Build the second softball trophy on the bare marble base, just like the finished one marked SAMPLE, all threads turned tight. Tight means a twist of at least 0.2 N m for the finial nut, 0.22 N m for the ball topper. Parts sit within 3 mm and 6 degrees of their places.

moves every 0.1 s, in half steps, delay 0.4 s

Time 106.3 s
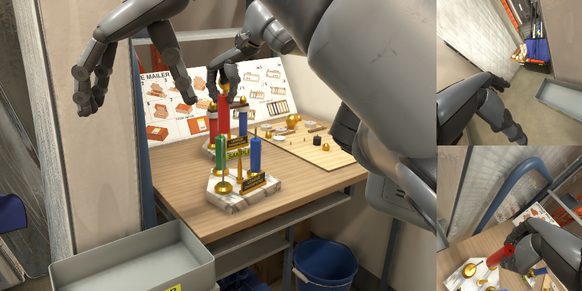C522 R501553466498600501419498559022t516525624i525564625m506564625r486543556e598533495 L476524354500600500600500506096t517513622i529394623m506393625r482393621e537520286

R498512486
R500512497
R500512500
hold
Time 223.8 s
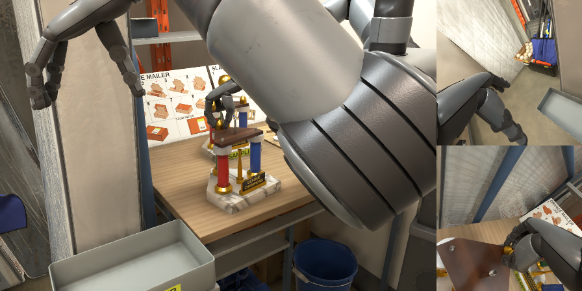C522 R498577486499600501410499544017t517530623i525564624m506564624r486542556e597497516 L457524364500600500599500515096t517513622i529394623m506393625r482393621e524520303

R503500503501592499500e428500457
R503500503500572497500
R501500501499544499500t501512497i500496499m500498499
L503498500
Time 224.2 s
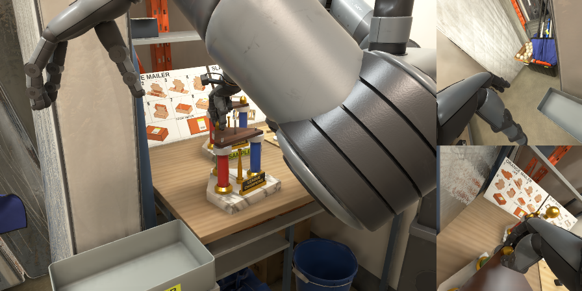C522 R498577486499600500467499595017t517529623i525563624m506563624r486542556e577492508 L457524364500600500599500515096t517513622i529394623m506393625r482393621e524520303

hold
hold
R501500501500498500500t502511497
R501498501500494500500t501505499i500498500m500499500
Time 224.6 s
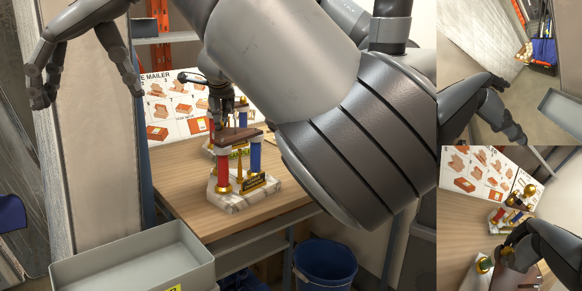C522 R498577486499600501522500598017t516529623i525563624m506563623r486542556e566493502 L457524364500600500599500515096t517513622i529394623m506393625r482393621e524520303

R501498501499486499500t500499500i500501500m500501500
R501500501497478500500i500501500
R501500501497464500500t499499500i500502500m500502500
R503500500500448500500t499499500i500503500m500502500e536492518
R501500499500426500500t500497500i500504500m500504500
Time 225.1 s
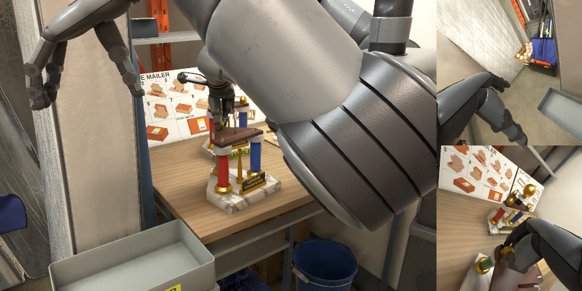C522 R498577486499600501520499598018t517529623i525563624m506563624r486542556e566493501 L457524364500600500599500515096t517513622i529394623m506393625r482393621e524520303

R501500499500408500500
R503502500499398499500t500497499e590514547
R503502500497394500500t500499499i500502500m500502500r500499504
R501500499499394501500m500502501r500498506e595526538
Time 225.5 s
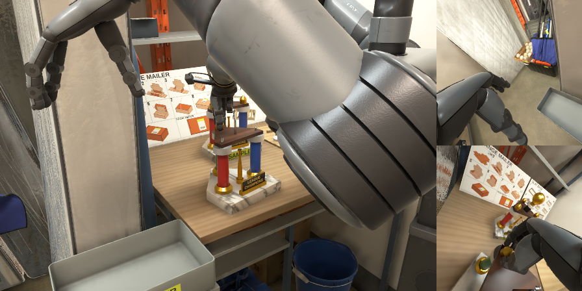C522 R498577487499600501494499600023t517525624i525565624m506565624r486542556e571492504 L457524364500600500599500515096t517513622i529394623m506393625r482393621e524520303

R501500499500396500500t500500501m500502501r500498508
R501500499500402500500t500500501i500501501
R500502500497406500500m500501500r500500504e547500503
R499500501497418500500i500501500
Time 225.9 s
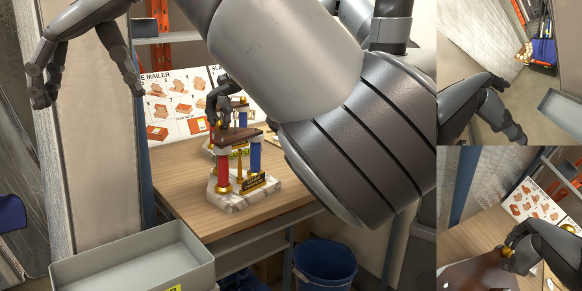C522 R498577487500600501430499571029t517523623i525568624m506568624r487542557e588495514 L457524364500600500599500515096t517513622i529394623m506393625r482393621e524520303

R500498503499432501500
R497498503500440500500r500500501
R497500503500440500500e492534518
R499500499500432500500e490572536
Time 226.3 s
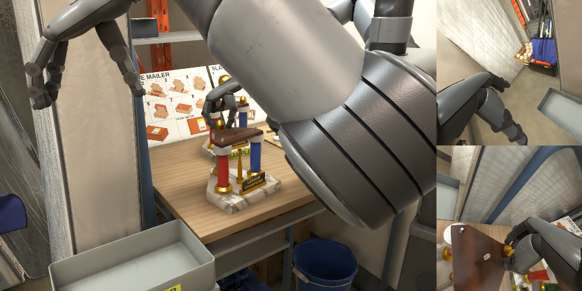C522 R499577487500600501400500505031t517523624i526570625m506570625r487540565e602497517 L457524364500600500599500515096t517513622i529394623m506393625r482393621e524520303

R503500500500426500500e484586539
R501500501500418500500
R500500500500406500500
R499498499499398499500
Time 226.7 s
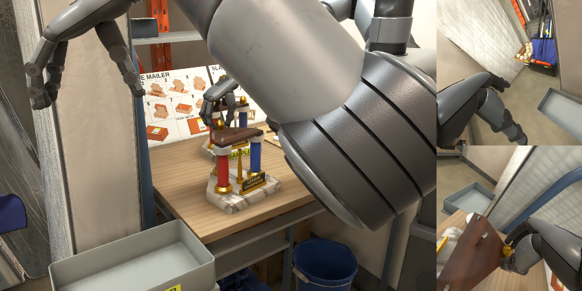C522 R498577487499600501409500459031t517523624i526571624m506570624r487540566e602499518 L457524364500600500599500515096t517513622i529394623m506393625r482393621e524520303

R499500499499396499500e411538492
R499502501501396499500
R499502501501396499500
R500500500501406499500e416512468
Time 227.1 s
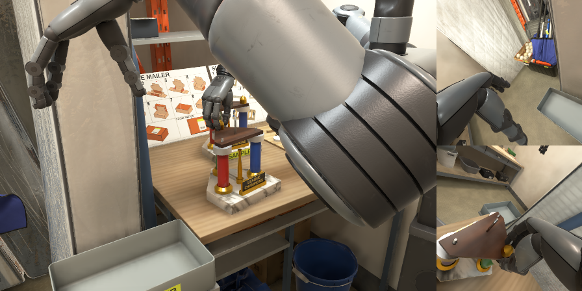C522 R499577487498600501449500414031t517523624i526571624m506570624r487540567e595515524 L457524364500600500599500515096t517513622i529394623m506393625r482393621e524520303

R500500500501428499500
R500500500504452499500
hold
hold
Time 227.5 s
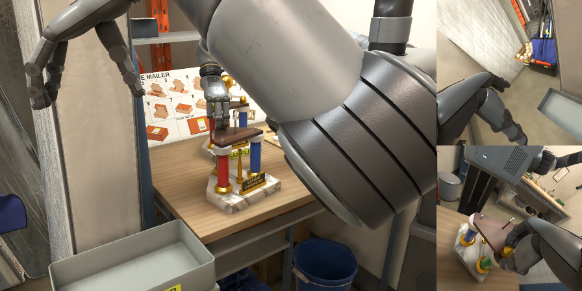C522 R499578487498600499524499403031t517523624i526571624m506570624r487540567e576523521 L457524364500600500599500515096t517513622i529394623m506393625r482393621e524520303

R500500503500500500500
hold
hold
Rt500506500i500496500m500495500
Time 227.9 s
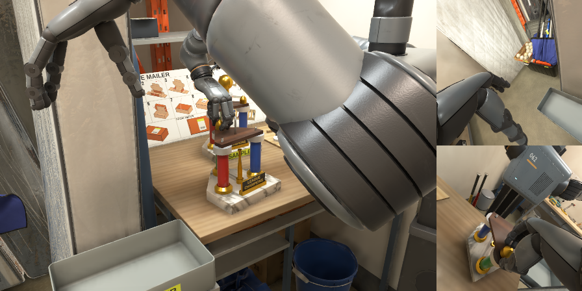C522 R499578487499600499558500419031t517523624i526571624m506570624r487540567e567523517 L457524364500600500599500515096t517513622i529394623m506393625r482393621e524520303

hold
Rt500506500i500496500m500495500
Rt500505500i500496500m500495500
Rt500505500i500496500m500499500
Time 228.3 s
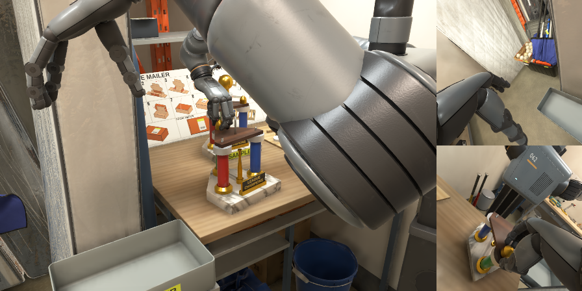C522 R499578487499600499558500419031t517523624i526571624m506570624r487540567e567523517 L457524364500600500599500515096t517513622i529394623m506393625r482393621e524520303

Rt500500499i500496500
Rt500504499i500499500m500498499
Rt501509497i500498499m500495498r500500498
Rt501512497i500497499m500494498r500500497
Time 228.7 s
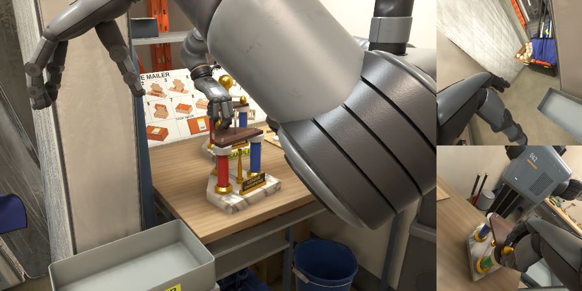C522 R499578487499600499558500419021t517529624i525566624m506566625r487540567e567523517 L457524364500600500599500515096t517513622i529394623m506393625r482393621e524520303

hold
R501498499500512500500t501510498i500496499r500500497
R501498499501534499500t501509498r500500497
R503500500500560500500e547490522
R503500500501584501500r500500497
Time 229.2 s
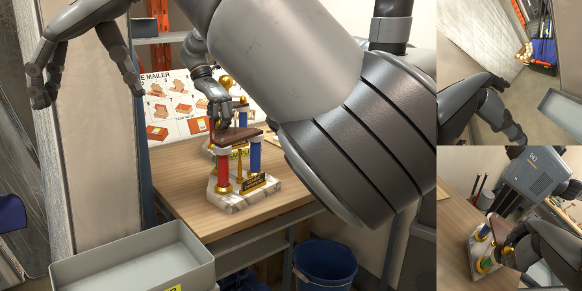C522 R499578487499600499558500419018t517530624i525565625m506565625r487540566e567523517 L457524364500600500599500515096t517513622i529394623m506393625r482393621e524520303

R501498499501598501500e585478527
R501500499499602501500t501512497i500495499r500501497
R501500499499604501500t502513496m500494498e590464512
R500500500499604501500t502514496i500494498r500501498
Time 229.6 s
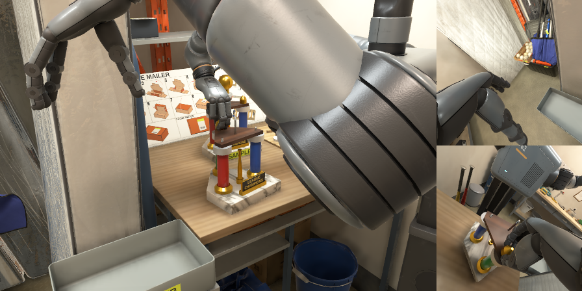C522 R499578487499600500537500407017t517530624i525565624m506564624r487540561e572522519 L457524364500600500599500515096t517513622i529394623m506393625r482393621e524520303

R500500500501596501500t502513496r500501498
R500500500501586501500e552448485
R499500501500578503500m500493498r500501499
R499498501499572501500t501511497m500494498e523454481
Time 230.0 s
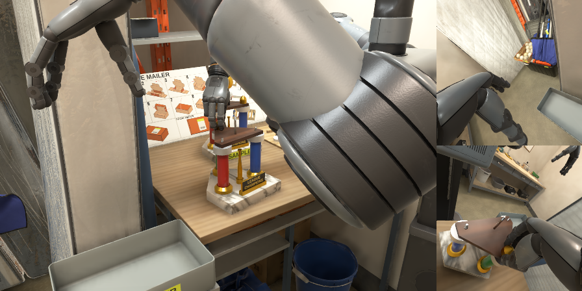C522 R499578487499600501472500404017t516531624i525564625m506564624r487541559e591517524 L457524364500600500599500515096t517513622i529394623m506393625r482393621e524520303

R499498501499570501500t501508498i500495499m500496499
R497498500500570500500e507500502
R497498500500578500500e495528513
R499498501500590503500m500495498
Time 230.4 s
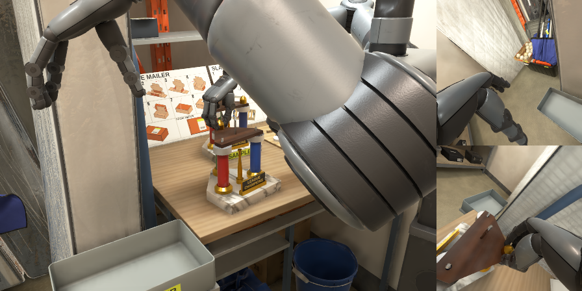C522 R499578487499600502414500449017t517531623i525565624m506564624r486542556e603506521 L457524364500600500599500515096t517513622i529394623m506393625r482393621e524520303

R499498501500586503500
R499498501500570503500
R499498499501546501500t503511497
R497498497t504512497i499494498
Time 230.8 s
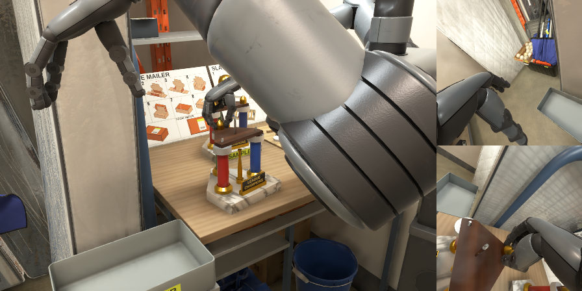C522 R499577487500600501400500492017t516531624i525565624m506564625r486543556e604505521 L457524364500600500599500515096t517513622i529394623m506393625r482393621e524520303

R497498497500504500500t505514496i499493498m500496499
Rt506514496
Rm500497499
Rt507523492i499488496m500493497r500500501
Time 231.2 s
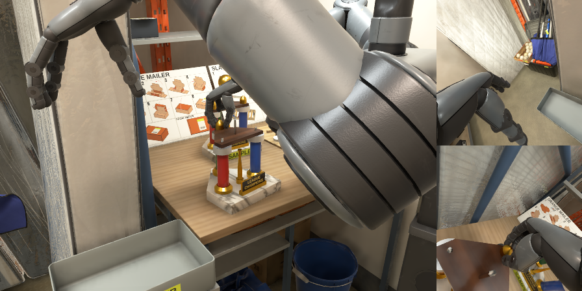C522 R499577487499600501412498547017t514530623i525565625m506562624r486543556e597506521 L457524364500600500599500515096t517513622i529394623m506393625r482393621e524520303

Rt508532486i499483494m500488494
R496498498499514499500t508533486
R494498497499538499500t509533486i498482494m500489495e462486489
R494498497499552499500r500500499
R494498497500556500500
R494498497499556501500
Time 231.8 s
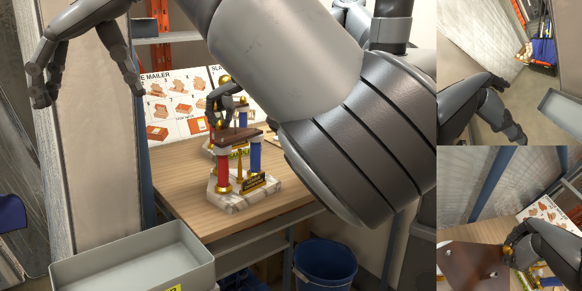C522 R499578487499600502414498551014t514532623i525565624m506560623r486543557e596506521 L457524364500600500599500515096t517513622i529394623m506393625r482393621e524520303

R494498497499556501500e443486476
R493498498499558499500t512533485
R493498498499558499500
R494498500500556500500
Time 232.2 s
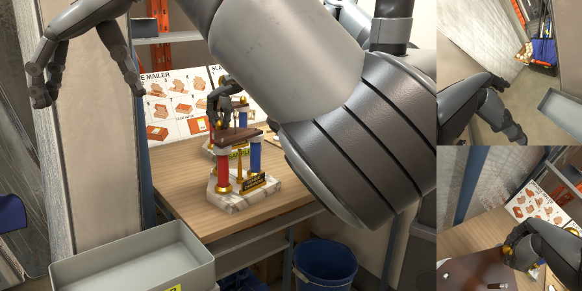C522 R499578487499600501436499576014t513532623i525564624m506560623r486543556e587504518 L457524364500600500599500515096t517513622i529394623m506393625r482393621e524520303

R493498501500556500500
R493498501500558500500e456496473
R493498501499558501500 L499500501
R494498503497544500500t514533485i498482493
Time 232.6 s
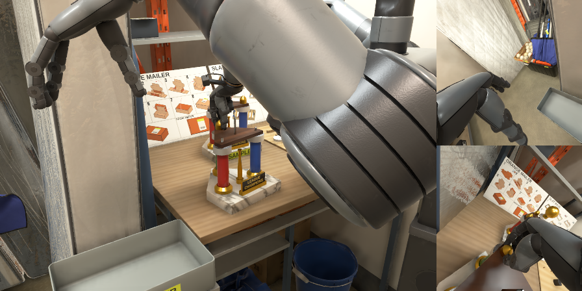C522 R499578486499600501472499596014t513532623i525564624m506560623r486543556e576503514 L458524364500600500599500515096t517513622i529394623m506393625r482393621e524520303

hold
hold
Rt514532487m500490496 L500500503
Rt508516495i499492497m500495498
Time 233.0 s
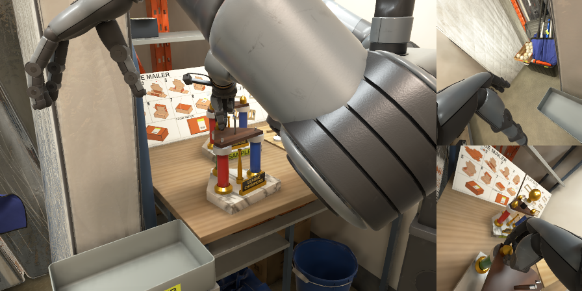C522 R499578486499600501513499599014t512532623i525564624m506560624r486543556e567503509 L458524364500600500599500515096t517513622i529394623m506393625r482393621e524520303

Rt500500499i500501500m500501500
Rt500499500
Rt501499500i500502500m500502500
Rt501499500i500502500m500502500
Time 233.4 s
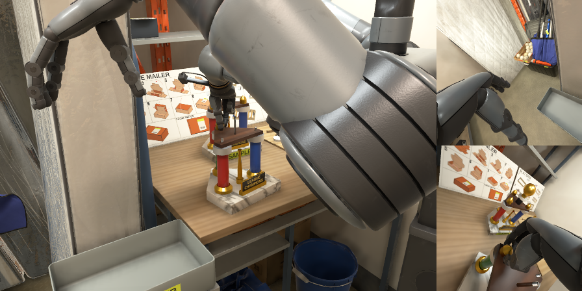C522 R499578486500600501521500598014t512532623i525564624m506560624r486543556e566503508 L458524364500600500599500515096t517513622i529394623m506393625r482393621e524520303

Rt502499500i500504500m500503500
Rt504492500i501509500m500510500r500499504
Rt506490500i501509500m500513500r500498506 L500500500
Rt505492500i500505500m500509500r500497507
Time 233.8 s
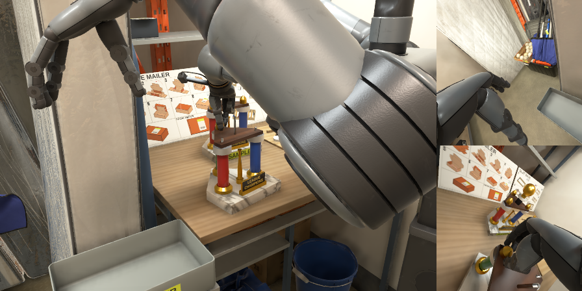C522 R498577487499600501522500598020t510528623i525566624m506562624r486543556e566503508 L457524364500600500599500515096t517513622i529394623m506393625r482393621e524520303

Rt503497500i500501500m500503500r500499506
Rt501501500i500499500r500500504
Rr500501503
Rr500500502
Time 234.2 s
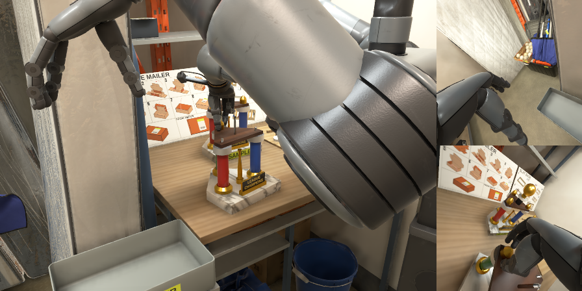C522 R498577487500600500522500598038t515520623i526575624m506573624r487541561e566503508 L457524364500600500599500515096t517513622i529394623m506393625r482393621e524520303

hold
R500484500e503478489
R501460501e512456481
R511442512e526458490
R520438528e541478509
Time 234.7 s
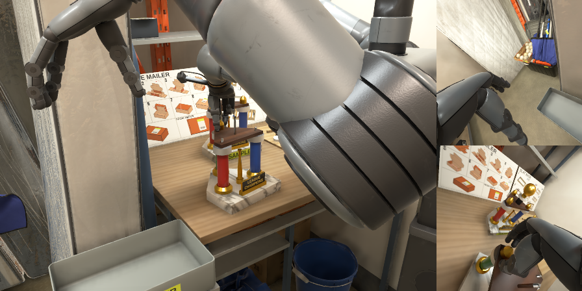C522 R498577486500600500522500598038t517519623i526574624m506574624r487540566e565503508 L457524364500600500599500515096t517513622i529394623m506393625r482393621e524520303

R535458552500502500500e557498529
R551490578
R560514594
R567528602501502499500
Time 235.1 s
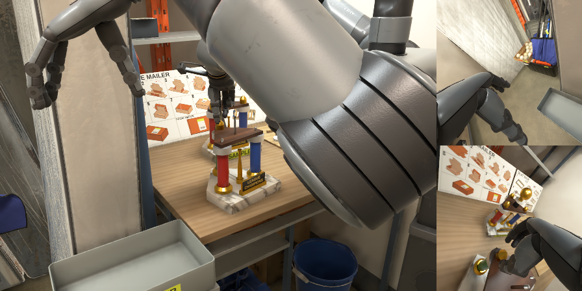C522 R499570487500600500522500598038t517519623i526574624m506574624r487540567e569496506 L457524364500600500599500515096t517513622i529394623m506393625r482393621e524520303

R568532603
R569534605e594524525
R569534605e591522516
R569532605e587526509
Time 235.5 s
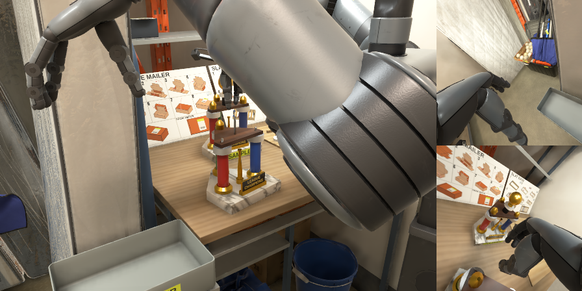C522 R509566503499600500523500597038t517519623i526574624m506574624r487540567e584498514 L457524364500600500599500515096t517513622i529394623m506393625r482393621e524520303

R567532605e583530505
R567532605503502500500e574532500
R567532605e570528496
R568532603e560522491
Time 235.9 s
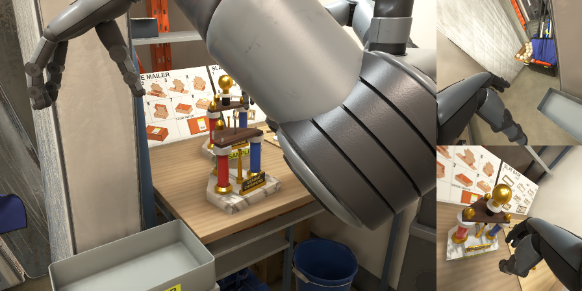C522 R524573526500600500523500597038t517520623i526574624m506574624r487540567e604503520 L457524364500600500599500515096t517513622i529394623m506393625r482393621e524520303

R569534605500502500500
R568532606
R568534606503502500500
R567532605
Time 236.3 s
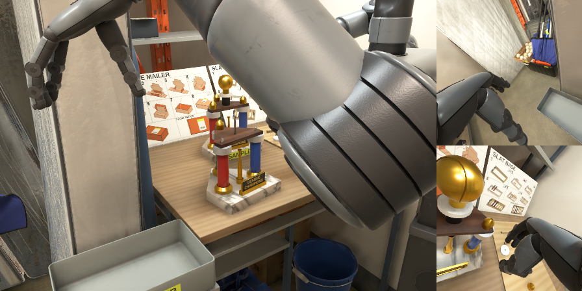C522 R539580549500600501524499597038t517520623i526574624m506574624r487540567e621509520 L457524364500600500599500515096t517513622i529394623m506393625r482393621e524520303

R567532605
R565532606501502501500e501506501
R565532606
R565530606
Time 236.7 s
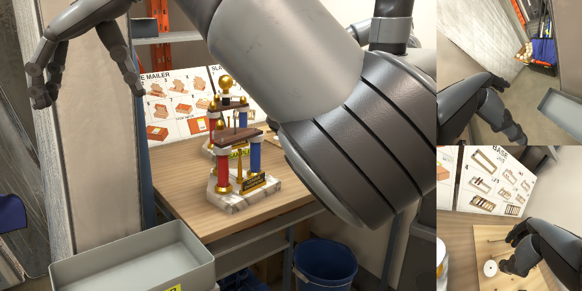C522 R554588572501600502525498597038t517520623i526574624m506574624r487540567e631514518 L457524364500600500599500515096t517513622i529394623m506393625r482393621e524520303

R566532607503502500500
R565532606
R562534603
R560534600501502501500e447532525
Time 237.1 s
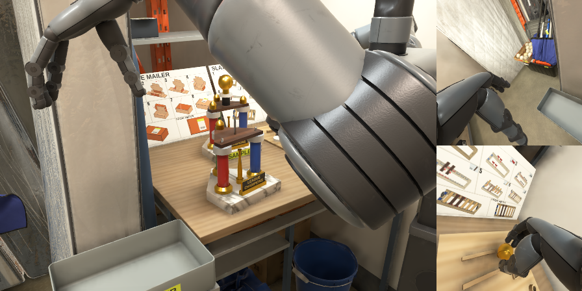C522 R567594592501600502526498597038t517520623i526574624m506574624r487540567e632516518 L457524364500600500599500515096t517513622i529394623m506393625r482393621e524520303

R542536575e447532522
R520540542
R504532516
R498514504
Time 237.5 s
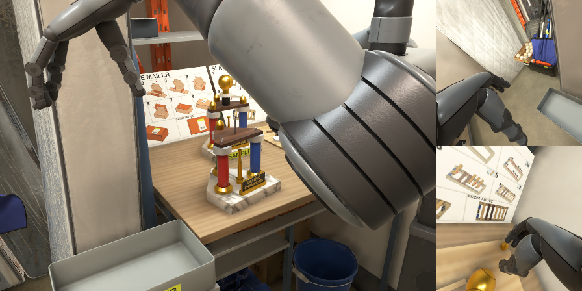C522 R585602617502600502526497596038t517520623i526574624m506574624r487540567e626521522 L457524364500600500599500515096t517513622i529394623m506393625r482393621e524520303

hold
hold
R499504499
R499520499
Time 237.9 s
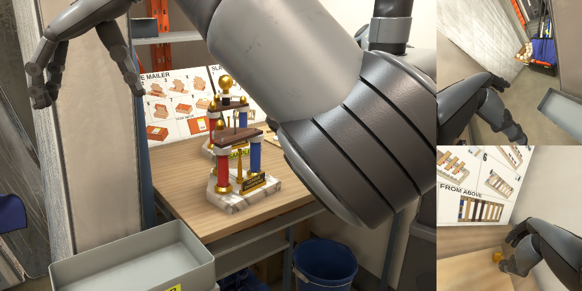C522 R591610628501600503527497596038t517520623i526574624m506574624r487540567e618527525 L457524364500600500599500515096t517513622i529394623m506393625r482393621e524520303

R500538497
R499544499
R500540500
R500522500501500499500
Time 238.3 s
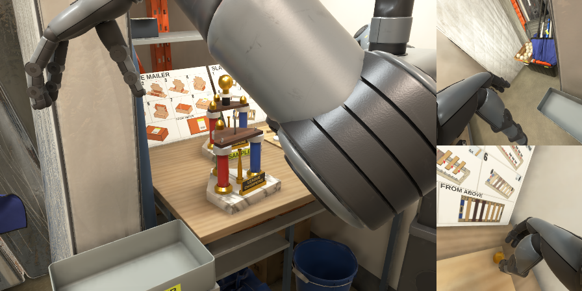C522 R591610628501600503527497596038t517520623i526574624m506574624r487540567e618527526 L457524364500600500599500515096t517513622i529394623m506393625r482393621e524520303

hold
hold
hold
Rt500502500i500498500m500498500
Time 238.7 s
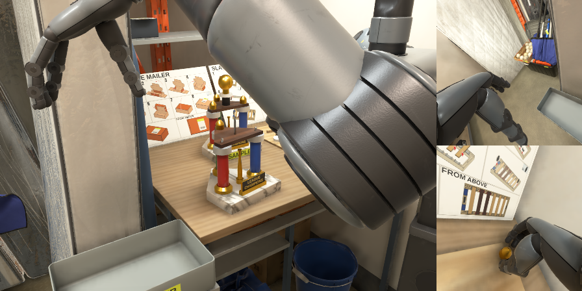C522 R591619628501600503527497596038t517520623i526574624m506574624r487540567e615532526 L457524364500600500599500515096t517513622i529394623m506393625r482393621e524520303

Rt500504500i500496500m500496500
hold
Rt500504500i500496500m500496500
Rt500503500i500496500m500496500
Rt500503500i500496500m500496500
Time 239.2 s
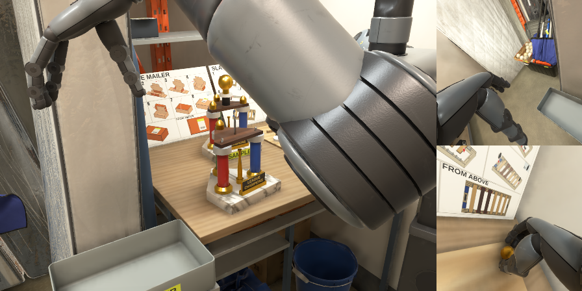C522 R591619628502600504527496596037t517520623i526573624m506573624r487540567e615532527 L457524364500600500599500515096t517513622i529394623m506393625r482393621e524520303

Rt500503500i500496500m500496500
Rt500503500i500496500m500496500
Rt500504500i500496500m500496500
Ri500496500m500496500
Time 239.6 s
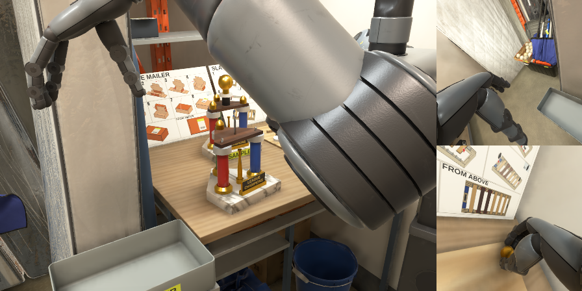C522 R591619628502600504527496596027t517525623i525568624m506568624r487540567e615532527 L457524364500600500599500515096t517513622i529394623m506393625r482393621e524520303

Rt500499500i500501500m500496500
Rt500503500i500499500m500499500
Rt501508498i500497499m500499499r500500498
Rt501511498i500495499m500498499r500500497
R500496500t501508498i500496499
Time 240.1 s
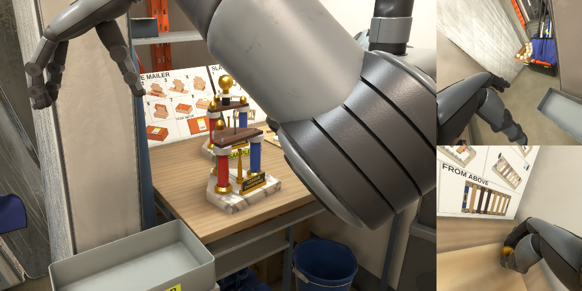C522 R591619628502600504527496596020t517527624i525564625m506563624r487540567e615532527 L457524364500600500599500515096t517513622i529394623m506393625r482393621e524520303

R500476497t501508498m500497499r500500497
R496450493500494500500i500495498r500500497
R486428473500480500500t501509498i499494498m500495498r500500497
R474422448500464500500r500500497
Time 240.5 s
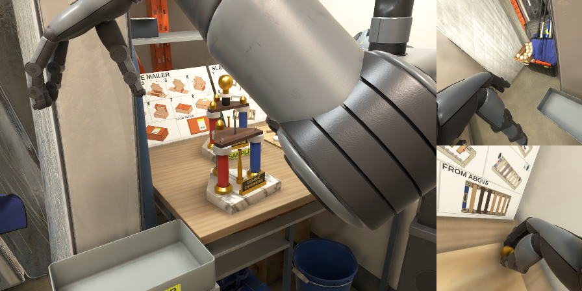C522 R591619628502600504527496596018t517529623i525564625m506563624r487540565e615532527 L457524364500600500599500515096t517513622i529394623m506393625r482393621e524520303

R459434421500442500500t501510498i499493499m500495498r500500497
R446450400499426501500t501512497m500495498
R441458389499418501500t501513497i499493498m500494498r500501498
R438460386499414501500
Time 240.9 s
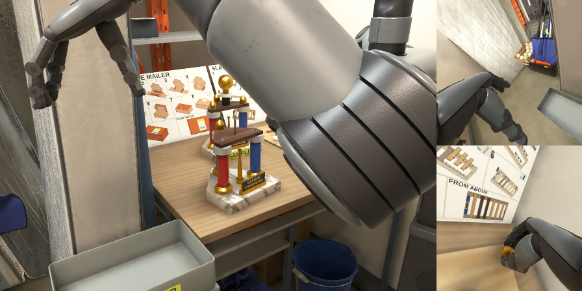C522 R589610625502600504521496598018t517529623i525564624m506563624r487540562e621526525 L457524365500600500599500515096t517513622i529394623m506393625r482393621e524520303

R438462386499414501500r500501499
R437462384499414501500r500501499
R437462384499414501500
R438462386499414499500
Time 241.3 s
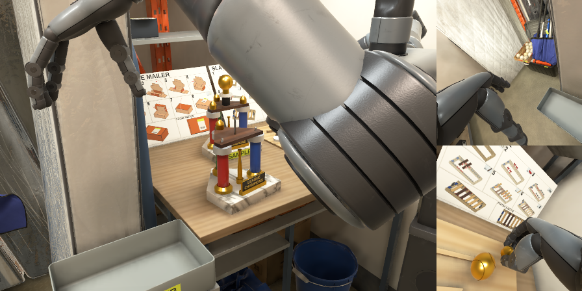C522 R581599609500600504479496598017t517529623i525564625m506562624r487540559e640518515 L457524364500600500599500515096t517513622i529394623m506393625r482393621e524520303

R437462384499414499500
R437462384497414500500
R437462384497414500500
R437462384497414500500
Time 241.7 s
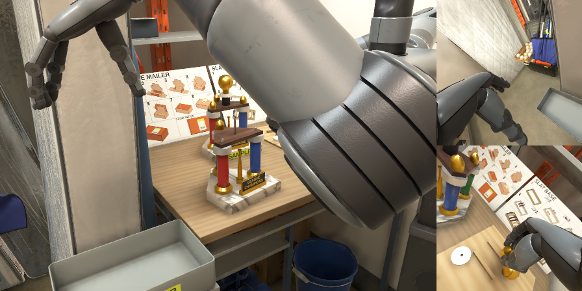C522 R566590581497600504420495560017t517529624i525564625m506562624r487542557e649516507 L457524364500600500599500515096t517513622i529394623m506393625r482393621e524520303

R438462386497414500500
R438460386497414500500e442476532
R437460384497414500500e429468533
R438460386497414500500e417462531
